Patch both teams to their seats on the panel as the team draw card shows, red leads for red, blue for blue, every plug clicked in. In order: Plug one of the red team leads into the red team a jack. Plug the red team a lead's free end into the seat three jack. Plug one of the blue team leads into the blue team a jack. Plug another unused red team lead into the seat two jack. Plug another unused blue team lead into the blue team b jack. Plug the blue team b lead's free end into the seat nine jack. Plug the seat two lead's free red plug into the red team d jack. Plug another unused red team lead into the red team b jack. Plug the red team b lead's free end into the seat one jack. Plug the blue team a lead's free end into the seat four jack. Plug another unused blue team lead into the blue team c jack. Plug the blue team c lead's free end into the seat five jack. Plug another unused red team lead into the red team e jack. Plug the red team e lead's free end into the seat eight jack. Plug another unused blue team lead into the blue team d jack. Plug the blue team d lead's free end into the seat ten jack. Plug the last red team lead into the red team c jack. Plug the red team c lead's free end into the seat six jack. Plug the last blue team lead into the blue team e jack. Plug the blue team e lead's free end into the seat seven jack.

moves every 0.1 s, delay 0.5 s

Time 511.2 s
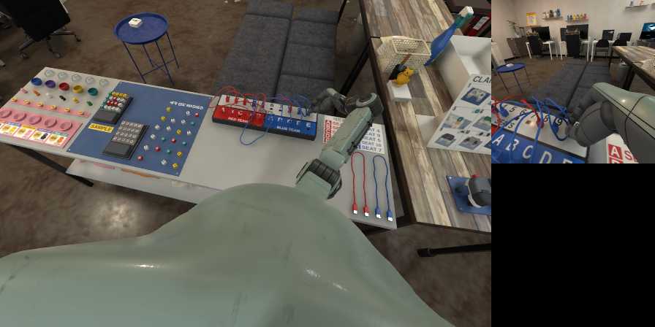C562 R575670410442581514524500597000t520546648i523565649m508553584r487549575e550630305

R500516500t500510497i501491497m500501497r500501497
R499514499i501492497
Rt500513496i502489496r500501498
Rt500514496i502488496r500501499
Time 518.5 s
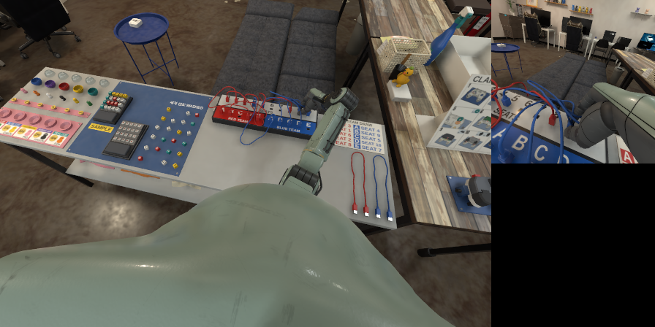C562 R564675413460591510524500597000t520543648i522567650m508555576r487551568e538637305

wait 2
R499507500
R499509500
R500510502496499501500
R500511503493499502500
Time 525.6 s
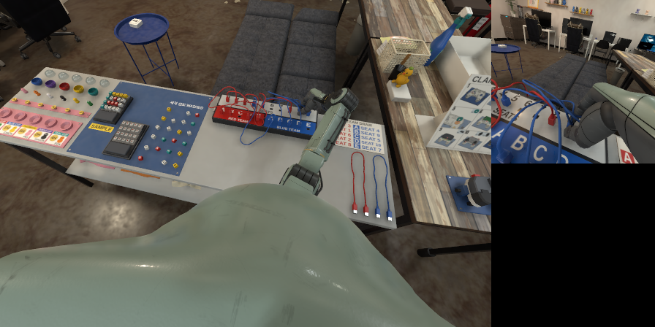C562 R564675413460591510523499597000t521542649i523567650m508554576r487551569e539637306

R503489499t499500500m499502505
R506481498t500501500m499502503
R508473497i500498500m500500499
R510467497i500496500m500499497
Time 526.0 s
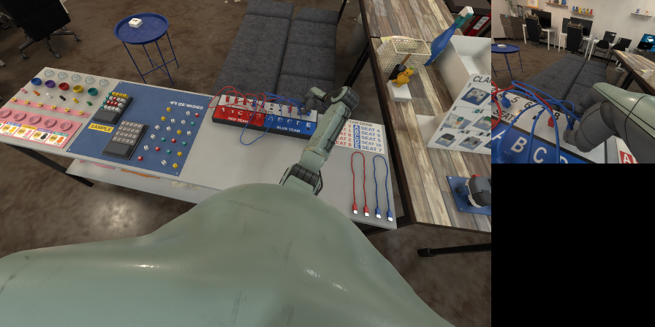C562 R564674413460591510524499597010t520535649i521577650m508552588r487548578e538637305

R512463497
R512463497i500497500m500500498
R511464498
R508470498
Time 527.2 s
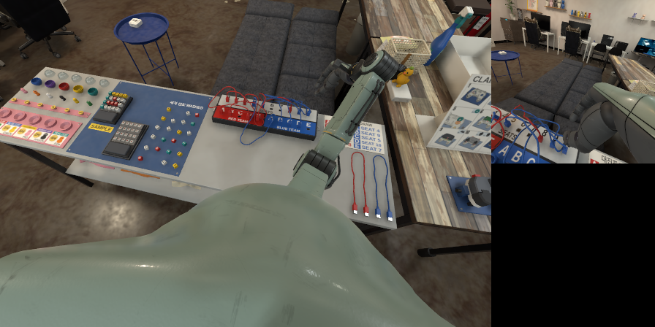C562 R573642411460591510524500597011t519535648i520578650m508552590r487548580e547626311

R500480500e500481500
R500476500e500478501
R500474500e501478501
R500478500e500480501
R500482500e500481500
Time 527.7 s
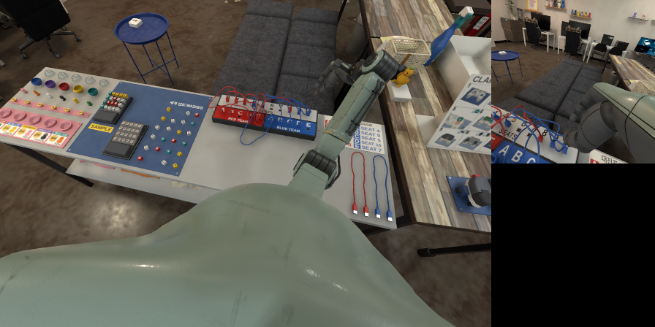C562 R573642411460591510524500597011t519535648i520578650m508552590r487548580e547626311

R500482500e499481500
R500480500e500481500
R500482500e499482500
R500489500e498485498
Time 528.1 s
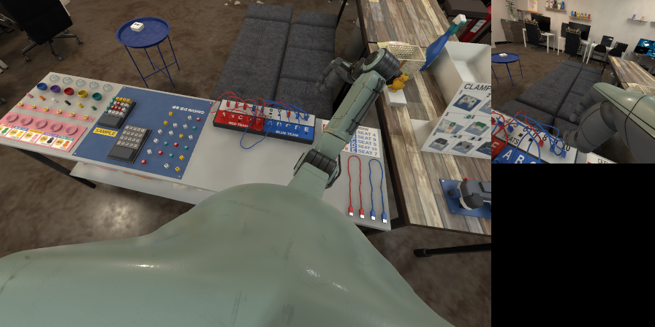C562 R573640411460591510523500597011t519535648i520578650m508552590r487548580e548626311

hold
hold
hold
hold
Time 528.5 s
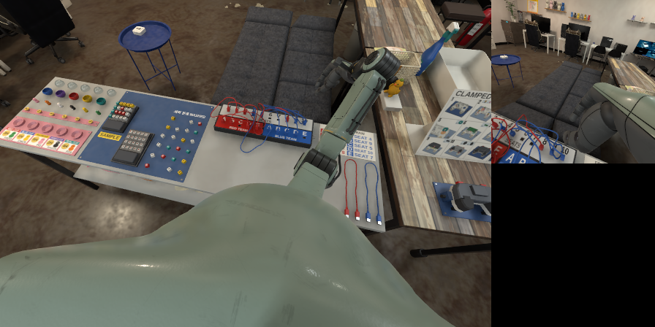C562 R573640411460591510523500597011t519535648i520578650m508552590r487548580e548626311

hold
R502504488499502499500
R506509476498504498500
R509513466496508498500
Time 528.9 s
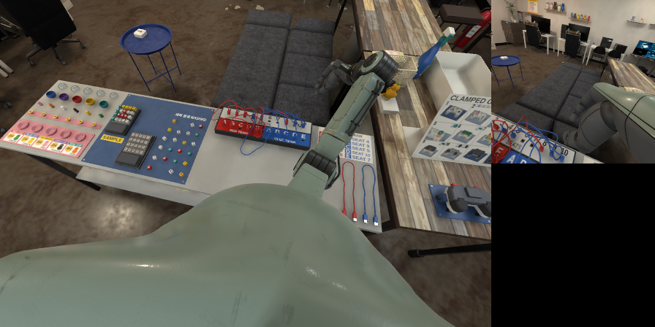C562 R573642411460591510524500597011t519535648i520578650m508552590r487548580e547627311

R510515459494512497500
R511519454492515495500
R512520451490517494500
R513521450488519494500
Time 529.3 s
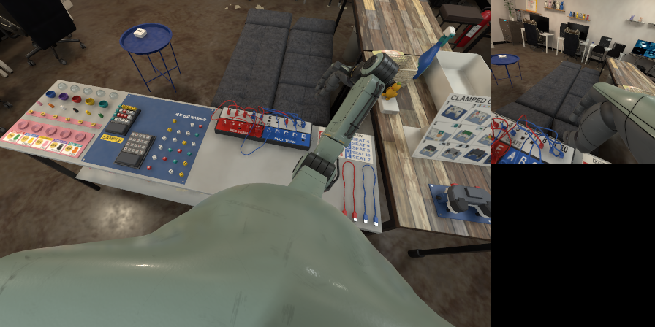C562 R574644407462592510526501597011t519535648i520578650m508552590r487548580e547628309

R513521450488520494500
R513520451488521493500
R512520451487522493500
R512520452487522493500
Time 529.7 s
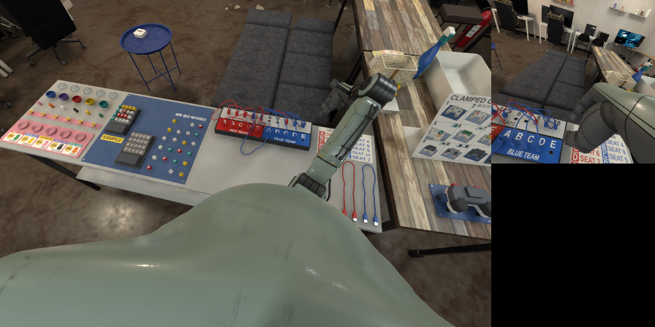C562 R579651388469595508545507589011t519535648i520578650m508552590r487548580e542639299

R512520454487521493500
R512520454487521493500
R513521454487522493500
R513522453487522493500
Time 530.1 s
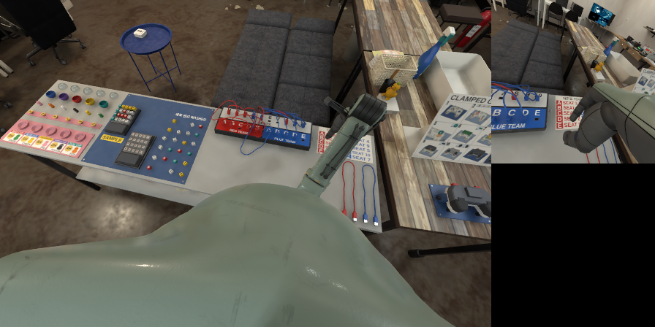C562 R585660366479598500571515568011t519535648i520578650m508552590r487548580e535649288

R513522452487521492500
R513523452487521493500
R513525452488520493500
R513526454489518494500
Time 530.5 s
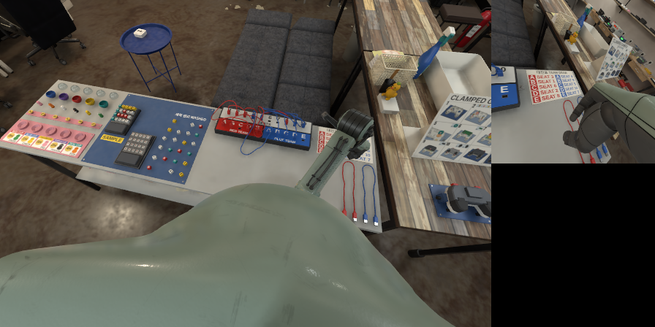C562 R592670341488598486593516534011t519535648i520578650m508552590r487548580e527655279

R513525458491516495500
R511523464492513495500
R509522469494510496500
R507518476496506497500
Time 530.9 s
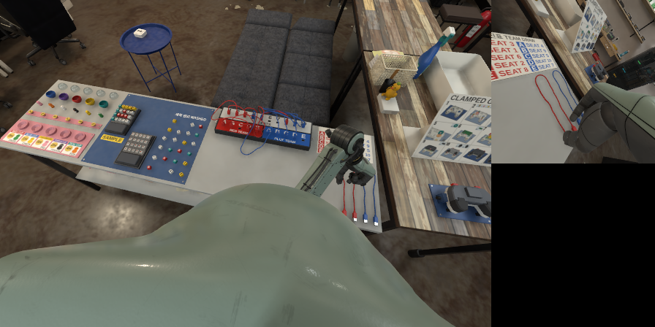C562 R597679322491596474599511504011t519535648i520578650m508552590r487548580e523658274

R505513482497503498500
R502507490
R501503497
hold
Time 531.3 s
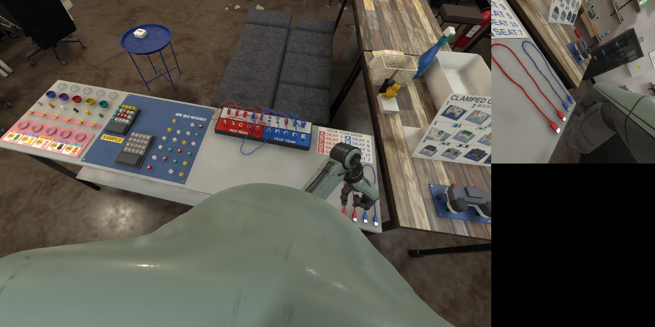C562 R602691302490593464598502479011t519535648i520578650m508552590r487548580e520660266

hold
R500499500
hold
R500500500500501500500
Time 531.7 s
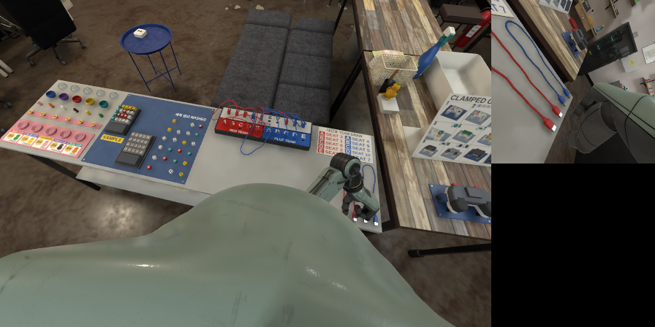C562 R603695297491592462597500476011t519535648i520578650m508552590r487548580e519661264

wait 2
R501507507491500501500
R503514514483500502500
R503516516481500503500
R502515513482501503500
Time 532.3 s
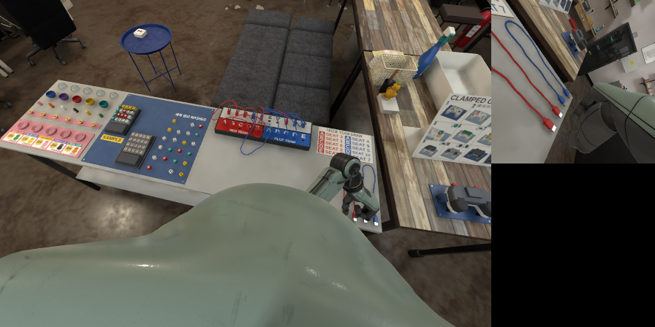C562 R603695297491592462597500475011t519535648i520578650m508552590r487548580e519661264

R502514510483500502500
R501515506486500501500
R500516503490500501500
R500515501
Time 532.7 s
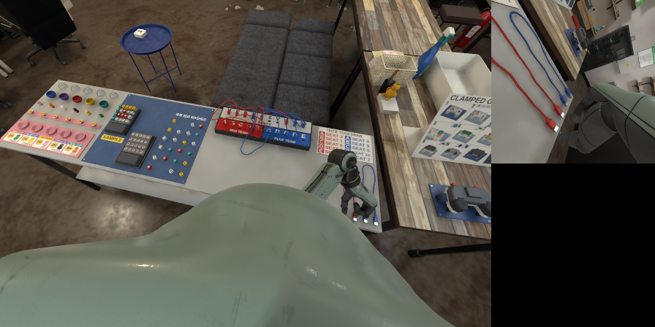C562 R604697300489586450597498475011t519535648i520578650m508552590r487548580e522659270

R500511500
R499506499
hold
R500501500
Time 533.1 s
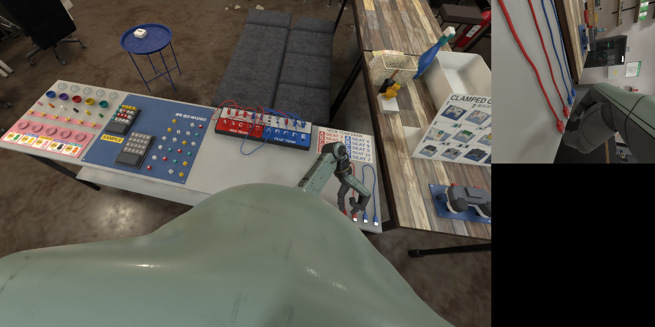C562 R605704303485568428597495475011t519535648i520578650m508552590r487548580e530653283

hold
Rt501501501i500497500
Rt502504500i501495500
Ri501495500
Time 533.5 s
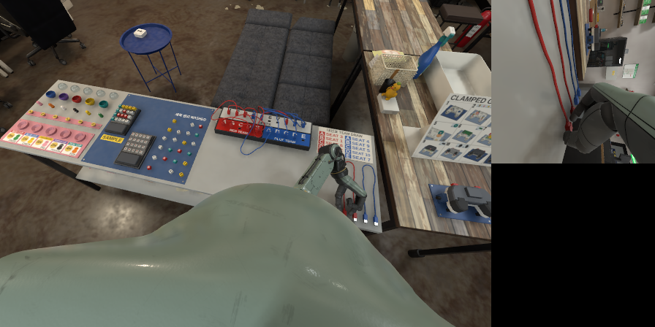C562 R605708303485567427597495476011t519535648i520578650m508552590r487548580e530653284

Rt502506500i501495500
Rt501505500i500495500
Rt501504500i500494500
Rt501505500i501494500
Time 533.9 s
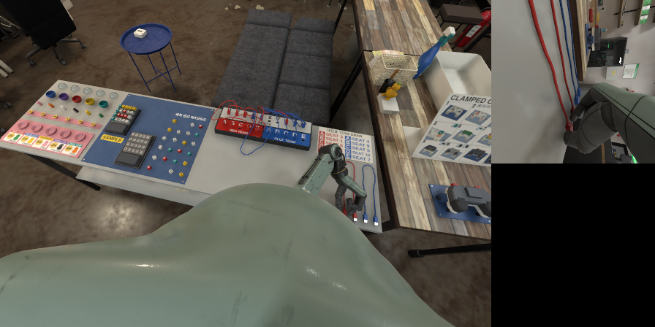C562 R605708303485567427597495476011t518535648i521577650m508552590r487548580e530653284

Rt502504499i501495498m500500499
Rt502510497i502490496m500500497r500500497
Rt502514495i502486494m500500496r500500496
Rt502514495m500500496
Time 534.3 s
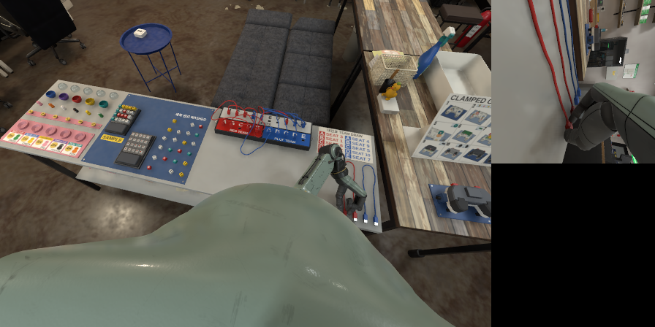C562 R605708303485567427597495476004t519539649i521572651m508552590r487548580e530653284

Rm500500496r500500496
Rm500500496
Rt502514496i502486495m500500496r500500497
Rm500500496r500501497
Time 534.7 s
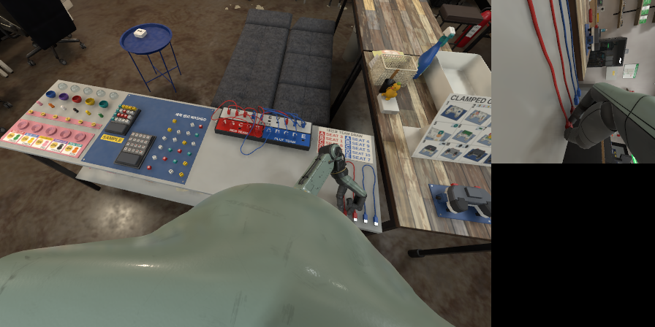C562 R605708303485567427597495476002t519540649i521570650m508552589r487548579e530653284

Rm500500496r500501497
Rr500501497
R500498500m500500497r500501497
R500490500
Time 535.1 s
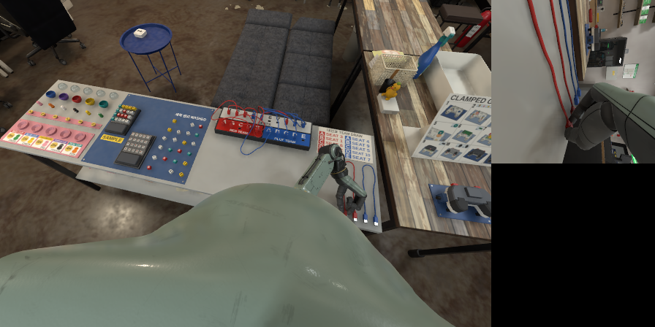C562 R605708303485567427597495476000t519542648i521570650m508553584r487549574e530653284

R498481503501500500500t502511497i502488496m500501497r500501498
R493477512504500498500t501506498i501493498r500501498
R486478523507500495500m500501499r500501499
R478483534509499494500t501508498i501491498
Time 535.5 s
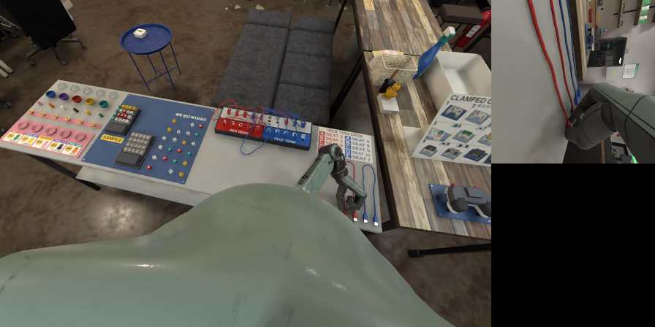C562 R605708303486567427597494476000t519542648i521570650m508553579r487550571e530653284

R472488541511499494500t502510498i502490497
R469491543512499494500t502511497i502489496
R468492543513500494500t502513497i502487496
R466493543514500495500t502515495i502486495
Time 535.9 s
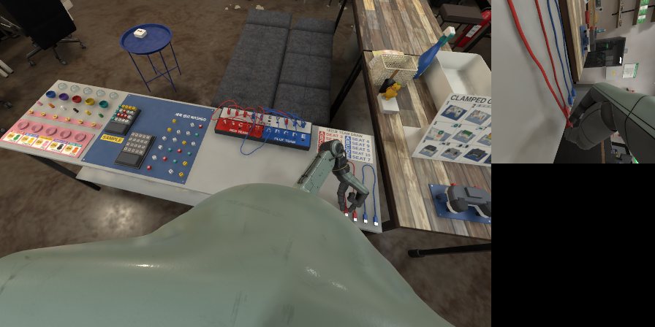C562 R603701306486569429597494476001t519541648i521570650m508554576r487551568e528653283

R465492543514500495500
R464493541514500496500t502514496
R463493540514500497500
R462493538514501498500
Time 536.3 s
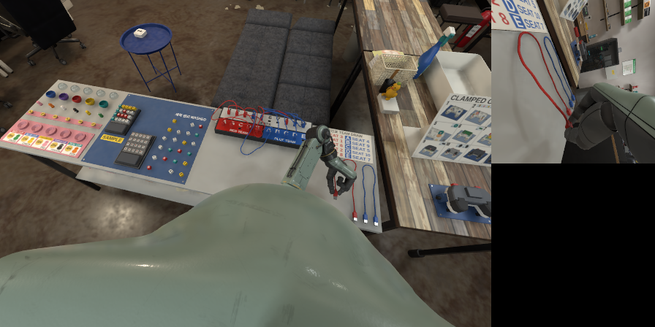C562 R591695326496583444596488476002t519541649i522569650m508554576r487551567e521654287

R462493537515501499500
R461493536514501500500
R459493535514501500500
R458493534514501501500
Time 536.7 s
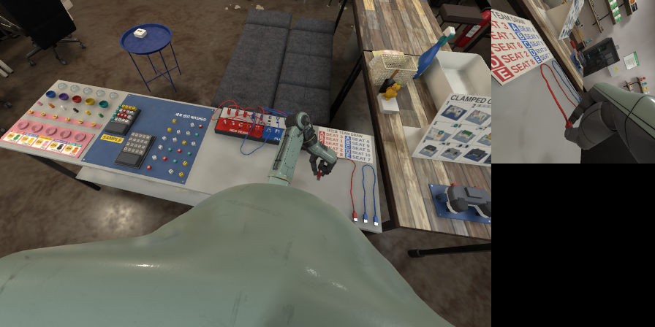C562 R577693343503592460595485474001t518542648i522569650m508554576r487551567e516653290

R457494532513501502500
R456493531512501502500
R455493530512501503500t503513496i502488496
R455494528512501503500t503514496i502486495
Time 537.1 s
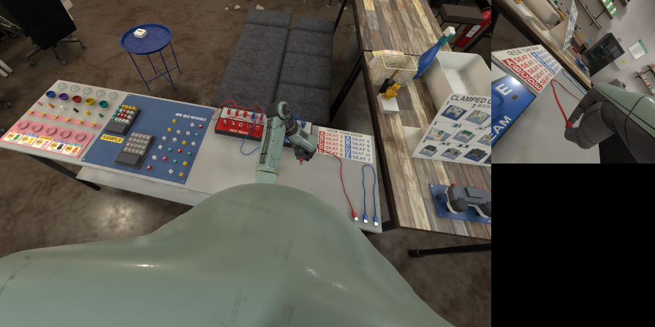C562 R558690363506598483595489469001t518541649i522569650m508554576r487551567e509651295

R454494527512501504500
R453494526512501505500i502487496
R454494524510501505500t502513496
R456495522509501505500t502514495i502486495
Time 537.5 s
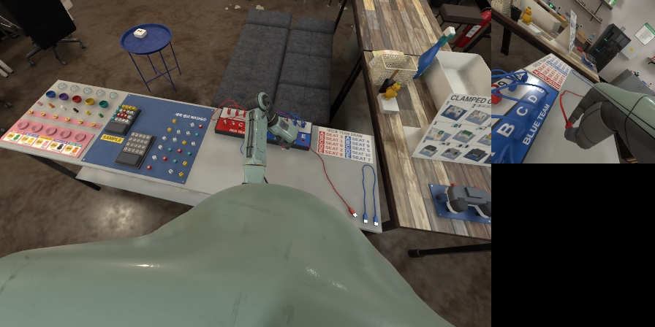C562 R540687377505600501594496467001t518541649i522569650m508554576r487551567e503650299

R459496520508502505500t502514496
R465497517507501504500
R472499513505501503500
R480504509503501503500t502513496i502487495
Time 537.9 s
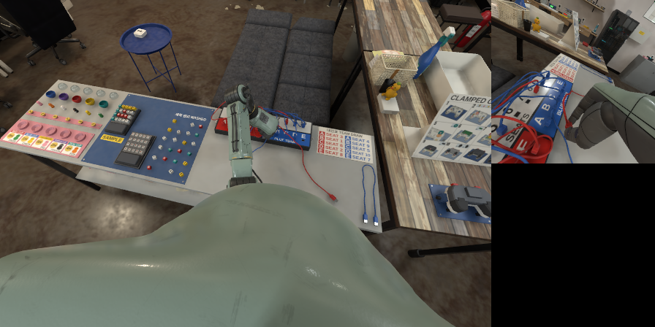C562 R517684391499598521593508465001t519541649i521570650m508554576r487551567e495646304

R487506506502500502500t502509497i502491497m500500499
R495505502t501508498i501492498
Rt501506498i501493498m500500501
Rr500500501
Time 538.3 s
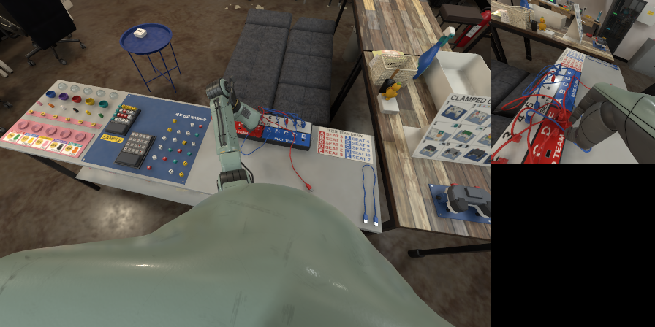C562 R501682400495595531592517464001t519541648i521569650m508554576r487551567e490644307

hold
hold
R500506505501499500500
R499512510t501508498i501492497
